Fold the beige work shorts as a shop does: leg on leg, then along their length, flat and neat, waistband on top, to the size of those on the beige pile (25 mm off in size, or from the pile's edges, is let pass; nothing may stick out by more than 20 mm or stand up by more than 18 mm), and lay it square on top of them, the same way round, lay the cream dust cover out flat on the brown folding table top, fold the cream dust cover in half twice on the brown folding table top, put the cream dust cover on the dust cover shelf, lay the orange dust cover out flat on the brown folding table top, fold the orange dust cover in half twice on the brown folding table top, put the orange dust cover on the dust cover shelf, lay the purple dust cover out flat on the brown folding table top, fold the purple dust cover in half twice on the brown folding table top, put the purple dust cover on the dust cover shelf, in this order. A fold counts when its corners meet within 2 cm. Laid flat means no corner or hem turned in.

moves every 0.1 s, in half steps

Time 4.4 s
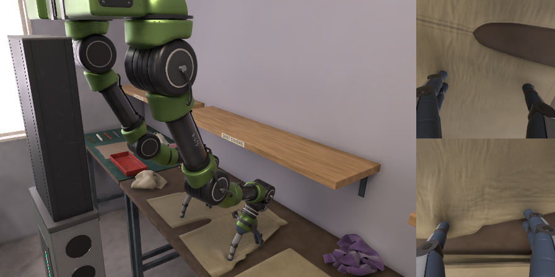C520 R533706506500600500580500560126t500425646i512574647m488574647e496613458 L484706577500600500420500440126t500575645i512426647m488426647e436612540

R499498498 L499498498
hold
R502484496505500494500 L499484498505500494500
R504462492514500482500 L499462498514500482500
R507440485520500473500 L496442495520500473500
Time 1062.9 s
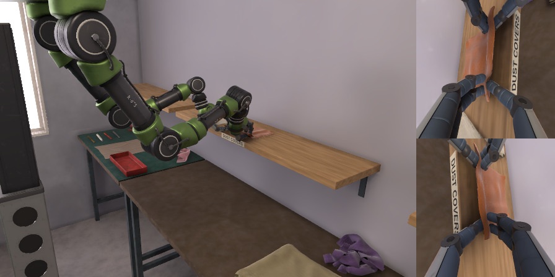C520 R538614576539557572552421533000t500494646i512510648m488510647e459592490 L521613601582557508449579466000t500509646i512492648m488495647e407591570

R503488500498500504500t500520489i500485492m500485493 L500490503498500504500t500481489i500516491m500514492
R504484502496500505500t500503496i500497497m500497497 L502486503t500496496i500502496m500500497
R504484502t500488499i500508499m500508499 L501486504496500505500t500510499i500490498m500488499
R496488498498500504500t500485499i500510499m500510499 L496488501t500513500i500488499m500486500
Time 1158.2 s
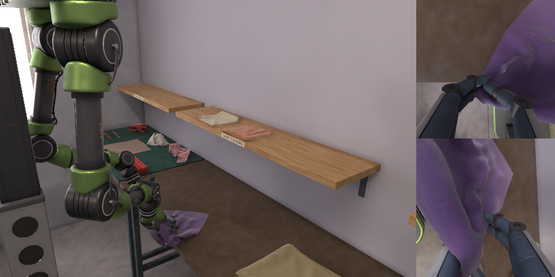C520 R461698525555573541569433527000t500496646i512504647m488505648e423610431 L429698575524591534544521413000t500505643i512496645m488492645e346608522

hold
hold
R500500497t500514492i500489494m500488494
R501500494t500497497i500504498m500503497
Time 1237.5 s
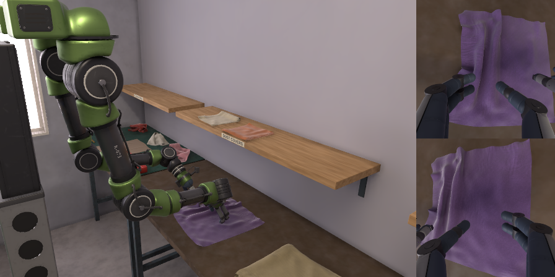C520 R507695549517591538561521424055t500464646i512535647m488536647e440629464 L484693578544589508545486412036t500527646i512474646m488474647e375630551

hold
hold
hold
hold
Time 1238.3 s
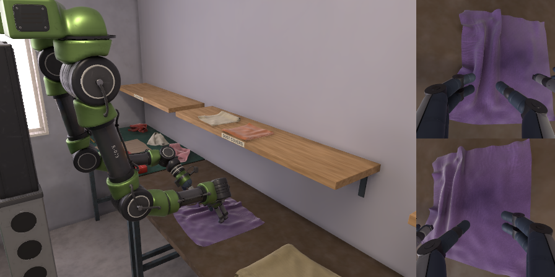C520 R506694549517591538562521424055t500464646i512535647m488536647e439629464 L483693578545589508544486411035t500527646i512474646m488474647e375630550

R491502484495476484500t500512500i500488500m500488500 L488502504516524498500t500488500i500511500m500512500
R489504478492464476500t500512500i500488500m500488500 L483504507523534498500t500492500i500508501m500508500
R487504475493460473500t500513500i500487500m500488500 L481504509526538498500t500496499i500503500m500504499
R486504473492458471500t500511500i500488500m500488500 L479504508527540500500t500498500i500502500m500503500
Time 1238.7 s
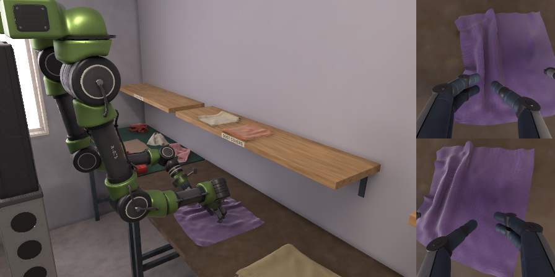C520 R505695546521590539576510436026t500479646i512521647m488522647e438629463 L481694580547587511528497404017t500517645i512483647m488483646e374630550

R484504475492458471500t500504499i500496499m500497499 L479506508527540500500t500496499i500503499m500503499
R486504473492460471500t500503500i500497500m500497500 L480506507527540500500t500491497i500507498m500506498
R486504473493460473500t500503499i500497499m500498499 L480506507527540500500t500499500i500501500m500501500
R487504475493460473500t500508497i500493498m500493498 L481506509527542500500t500496498i500504499m500504499
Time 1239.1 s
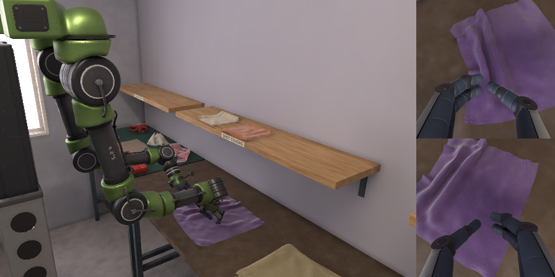C520 R503696542526588541589495454015t500484645i512515646m488517646e436630461 L478695581550585513507511401008t500512644i512487646m488487646e374630550

R486504473490458473500t500501500i500499500m500499500 L480506510527542500500t500502501i500499501m500499501
R484504475490458473500t500504499i500497499m500497499 L480506510527540500500t500503502m500499501
R486502473492458471500t500498502i500501501m500500501 L480504510526540498500t500504502
R486504473492460471500t500502500i500498500m500498500 L479504508526540498500
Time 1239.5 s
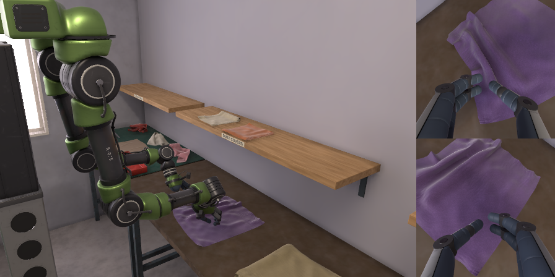C520 R501697538530585543595479476010t500487645i512513646m488514646e433630459 L476696583554583514485526404011t500514645i512486646m488486646e373630550

R486504473492460471500t500498501i500501501m500500501 L480504510526540498500
R486504473492460471500 L480506510527540500500
R486504473493458473500 L480506510529540499500
R486504473493458473500i500501500 L480506510529540499500
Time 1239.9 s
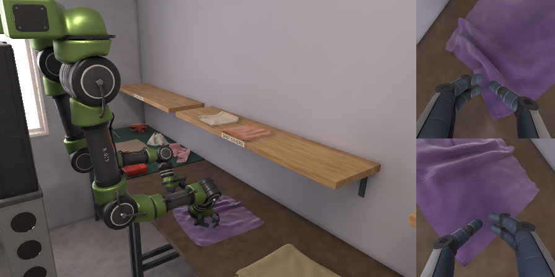C520 R499697534533582546593464498011t500486645i512513647m488514646e429631457 L473697584558581514465539415012t500515646i512486646m488486646e372631550

R487504475492458471500 L479504508529540499500
R486504473492460471500 L479504508527540500500
R486504473492460471500 L479504508527540500500
R486504473492460471500 L480506510527540500500
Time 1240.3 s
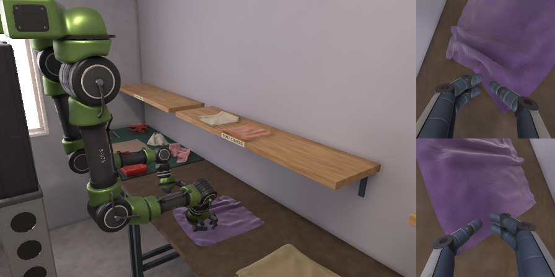C520 R497698530534579551585450520012t500486645i512514647m488514646e426631454 L470697586561578513448551431012t500515646i512486646m488486646e371631549

R486504473492458471500 L480506510526540498500
R486504473492458471500 L480506510526540498500
R487506475491462474500 L481506509526538498500
R489514481493472480500 L486514505520528500500
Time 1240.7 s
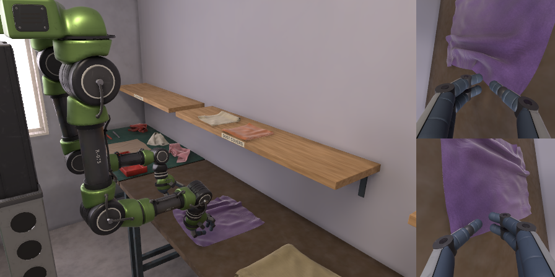C520 R495699526534576555570440539012t500486645i512514647m488514646e421631451 L467698587564576510436560452012t500515646i512486646m488486646e369631548

R493520490 L491522501
R496528495 L494528499
R499530498 L499530498502502499500
R499532498 L499530498
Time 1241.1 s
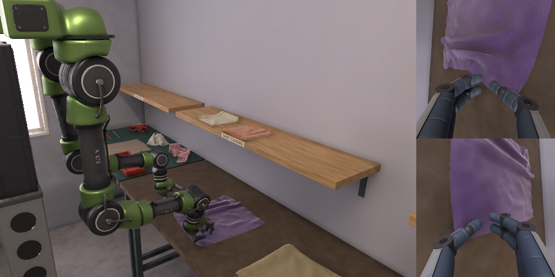C520 R495703526534576555566439543012t500486645i512514647m488514646e421631450 L466703587564576509434561457012t500515646i512486646m488486646e369631548

R496530498 L496530498
R489522491 L484520492
R479512485502500499500 L470510482
R470504480 L460502475502500499500
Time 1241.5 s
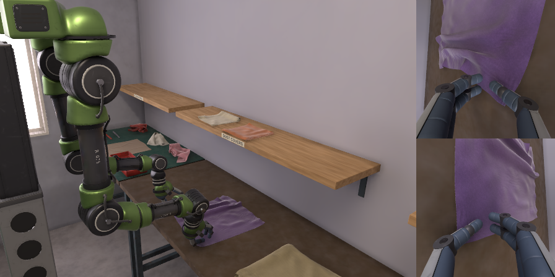C520 R493707525534576556566438543011t500487645i512514647m488514646e420631450 L464706586565576510434562457012t500515645i512486646m488486646e368631547

R466500477 L454500471
R465498476502500499500t500497501 L456500470
R466498477 L456500470502500499500
R466500477t500497501 L454500471
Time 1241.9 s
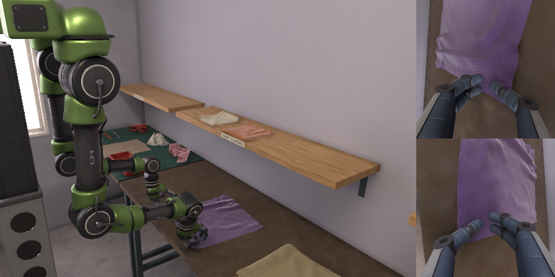C520 R488707521535575556565438543011t500486645i512514647m488514646e415631446 L457706582565575510435562457011t500515645i512486646m488486646e360631543

R465500479500500497500 L454500471
R464500477t500497501 L453500472500500497500
R465500476 L454500471
R465500476502500499500 L453500470
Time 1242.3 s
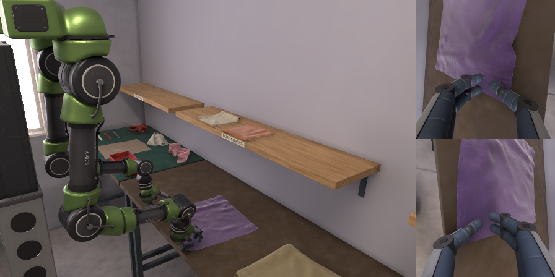C520 R483707518536575556565437543011t500486645i512514647m488514646e411630442 L450706577566575510435563457011t500514645i512486646m488486646e353631539

R468500476t500496501 L454500471502500499500
R467500475502500499500 L454498471t500502500
R467500475 L454498471502500499500
R465500476t500496501 L454498471t500502501
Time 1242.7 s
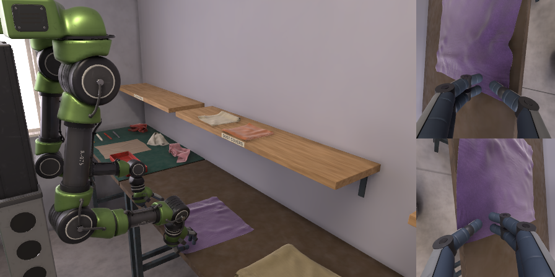C520 R478707514536574557564436542012t500486645i512514647m488514646e406629438 L443706573566574511435564458012t500515645i512486646m488486646e346629535

R468498476502500499500 L456496473500500497500
R474480482506498495500 L465480479501502492500
R483460487511494492500 L478460486502506486500
R490440493516492491500 L488442494503508480500
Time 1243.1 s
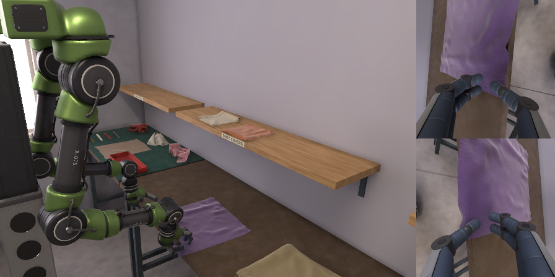C520 R474703511537571560562433541015t500482646i512514647m488514646e401627434 L438703570570571510438567459013t500516646i512486646m488486646e339627531

R494436495517492490500t500502500 L492436496503508480500t500499499
R496450498 L493452497502506486500
Lt500499500
hold
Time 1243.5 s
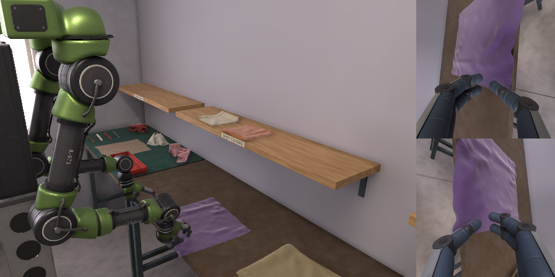C520 R473696511538566565558428539013t500484646i512514647m488514646e396625432 L437695569575566509442572462012t500515645i512486646m488486646e335626527

R500496500502500499500
hold
L500498500
L503500500
L515510507497500502500
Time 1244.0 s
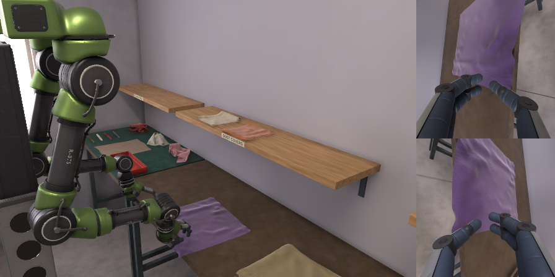C520 R474695511538565566558428538013t500484646i512514647m488514646e396625432 L437695569575565509442572462012t500515646i512486646m488486646e335625527

L529522516496500505500
L542532524494500509500
L546538526494500509500
L534536520496500508500
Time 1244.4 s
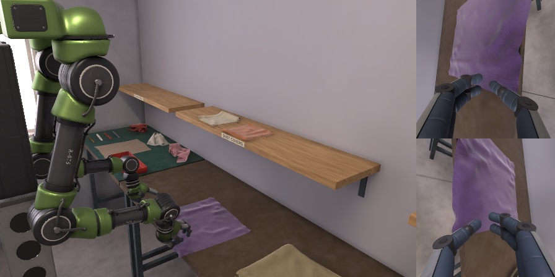C520 R473695511538565566558428538013t500484646i512514647m488514646e396625432 L443699572573568507439569460012t500515646i512486646m488486646e342628531

L520534510
L505532504
L499530498
L490522493
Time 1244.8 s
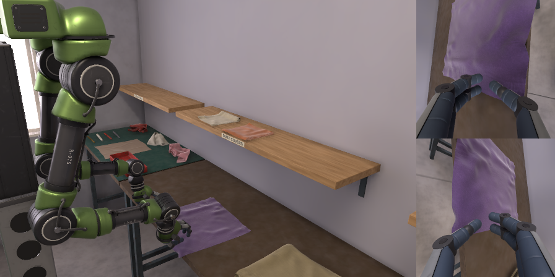C520 R474695511538565566558428538013t500484646i512514647m488514646e396625432 L445705574571570506438567460012t500515646i512486646m488486646e346629534

L483510487
L477504485
L473500483
L473500483t500501500
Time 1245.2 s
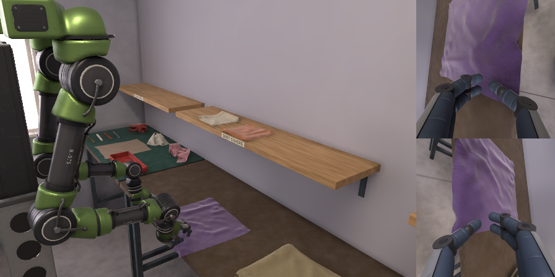C520 R474695511538565566558428538013t500484646i512514647m488514646e396625432 L442706572571570506438567460011t500514646i512486646m488486646e344629533

L472500481t500502500
L472500481
R497500500 L473496483499500498500
R495500496503498498500 L477478485501502492500t500502500
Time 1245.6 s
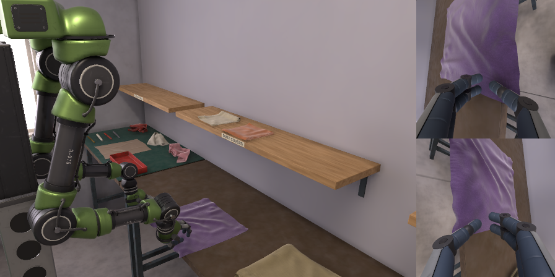C520 R474695511538565566558428538013t500484646i512514647m488514646e396625432 L438706569571570506438567460011t500514645i512486646m488486646e340627530

R490500493506496495500 L482456489504504485500
R487500489510494493500 L483440490508506480500
R487500489513492493500 L487436492508506477500t500499500
L489452495507504483500
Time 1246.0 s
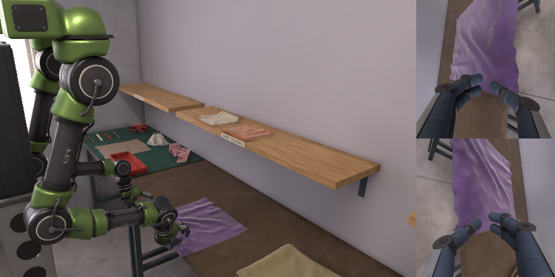C520 R472695510538561569555425536013t500484646i512514647m488514646e393624431 L436699567578563506443574463013t500516645i512486646m488486646e334625525

R494500495 L495472496
hold
hold
L500498500
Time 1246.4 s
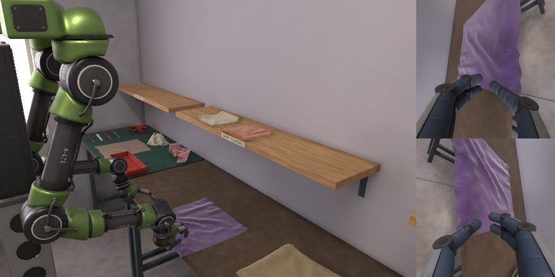C520 R471696510537559571554424536013t500484646i512514647m488514646e391623431 L435695567580559507446577465012t500515645i512486646m488486646e331624523

hold
hold
hold
R501500502 L500500500
hold
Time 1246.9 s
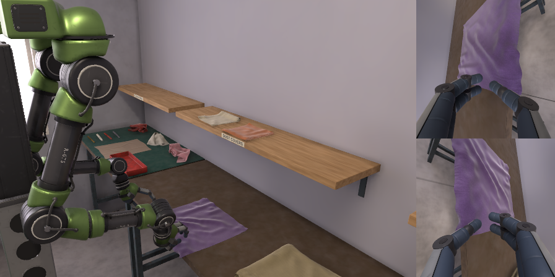C520 R471695510537559571554424536013t500484646i512514647m488514646e391623431 L435695567580559507446577465012t500515645i512486646m488486646e331623523

R501502502
hold
L500500500
hold
hold
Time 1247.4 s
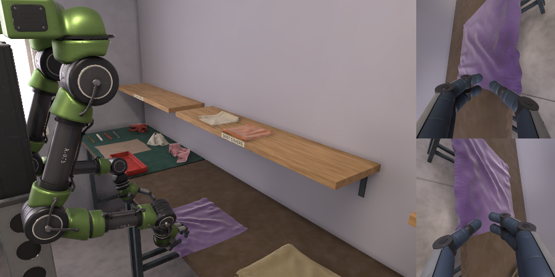C520 R471696510537559571554424536013t500484646i512514647m488514646e391623431 L435695567580559507446577465012t500515645i512486646m488486646e331624523

R479502485507500490500t500492499i500508500m500508500 L478504486506500491500t500509500i500491500m500491500
R458506469513500481500t500484499i500517500m500516500 L458506473513500481500t500517500i500483500m500483500
R438508456519500472500t500477500i500523500m500523500 L439508460517500473500t500524500i500476500m500477500
R434510449519500469500t500476500i500525500m500525500 L434510457519500469500t500524500i500475500m500475500
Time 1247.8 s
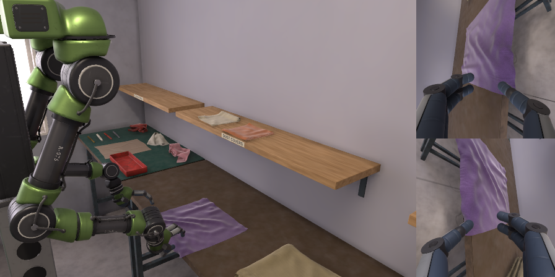C520 R466697506542551575546416530049t500466646i512532647m488532647e385620428 L429696563586551510454583470049t500534646i512468647m488468647e326620519

R446526460517500473500 L444526464517500473500i500483500
R467544475514502478500 L462544475516500478500
R483560487511502482500 L478558486513500483500
R493566493511500485500 L487566492511500485500m500499500
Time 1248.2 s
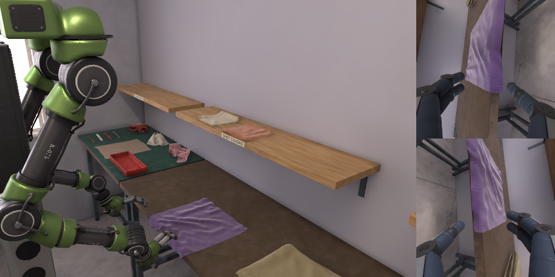C520 R460703502548539579535409523074t500454645i512545647m488545647e379616425 L423702559591539513465591477074t500546645i512455647m488455647e321616514

R493568493509500486500 L491568494509500486500
R493564493508500487500 L488566494508500487500
R493548493 L489548495506500491500
hold
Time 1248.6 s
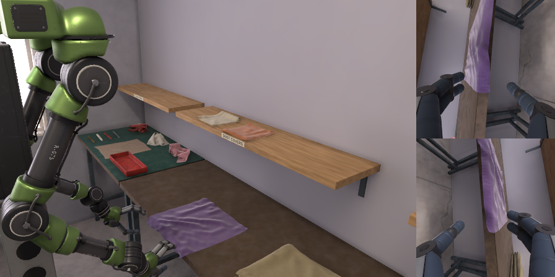C520 R459712501550532580529406519075t500454645i512545647m488545647e382618428 L422711558594532515471594481075t500546645i512455647m488455647e325618515

hold
hold
R500500500500500500500
hold
hold
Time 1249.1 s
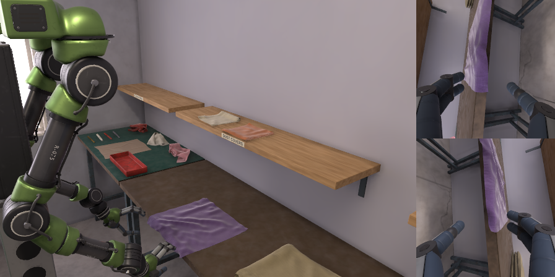C520 R459713501551532580529406519075t500454645i512545647m488545647e382619428 L422712558594531515472594481075t500546645i512455647m488455647e325619515

L507464503496500505500t500496500i500504500m500504500
L514428505492500513500t500488500i500512500m500512500
L519398509489500518500t500488500i500512500m500512500
L521394515488498521500t500488500i500512500m500512500
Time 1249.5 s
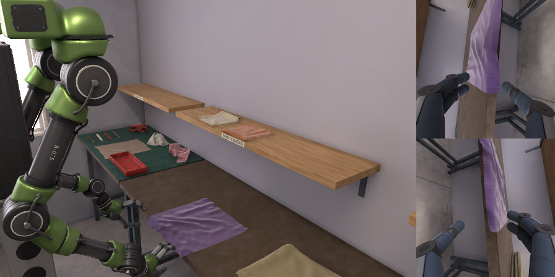C520 R459713501551532580529406519075t500454645i512545647m488545647e382618428 L423702559592538513466591477054t500536646i512465647m488465647e321616514

L526420536488498521500t500488500i500512500m500512500
L534452557489500518500t500499500i500501500m500501500
L541478577490500517500t500494499i500505499m500505499
L545488586489500515500t500495500i500505500m500505500
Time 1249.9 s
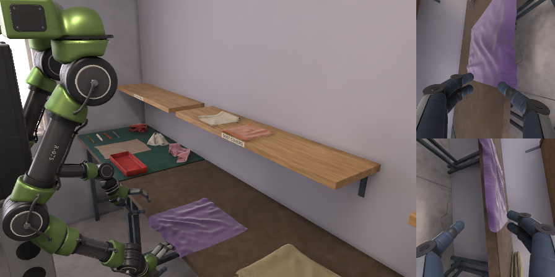C520 R459713501551532580529406519075t500454645i512545647m488545647e382618428 L429694567587548511457586472039t500528645i512472646m488472646e326618513

L546492588489500515500t500494499i500505499m500505499
R501500502 L546494588489500515500t500498500i500502500m500502500
L548496586489500515500t500497499i500503499m500502499
L551496587490500517500t500492498i500506499m500506499
